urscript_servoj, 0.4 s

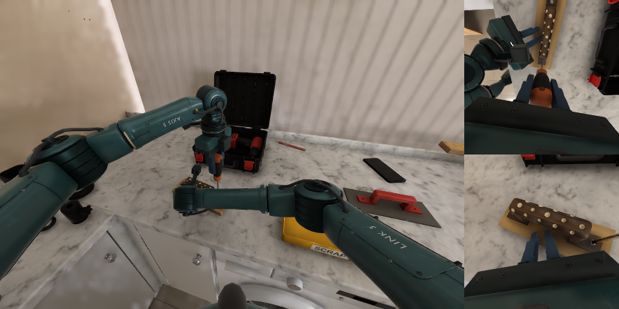R joints 69 -7 -97 71 -151 71 86, 539 136 34, 67 10 -74, 12 -99 -2, 14. L joints 86 15 -76 74 -97 102 116, 526 49 189, -1 -1 -100, 85 -53 0, 33. Torso joints 492. Base. Head 0 35. Camera 116 0 526, 82 0 -58, 0 -100 0
servoj([1.2104, -0.1246, -1.6906, 1.2306, -2.6377, 1.2307, 1.4941]) # right
rq_move(221) # right
servoj([1.4956, 0.2556, -1.3188, 1.2828, -1.6991, 1.7720, 2.0188]) # left
rq_move(180) # left
set_torso([0.492])
set_base([0.000, 0.000, 0.0000])
set_head([0.0003, 0.6189])

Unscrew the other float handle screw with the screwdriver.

servoj([1.2023, -0.1265, -1.6924, 1.2162, -2.6290, 1.2196, 1.4893]) # right
rq_move(222) # right
servoj([1.5215, 0.2532, -1.3308, 1.2767, -1.6737, 1.7810, 1.5356]) # left
rq_move(255) # left
set_base([0.000, 0.000, 0.0002])
set_head([0.0026, 0.6175])
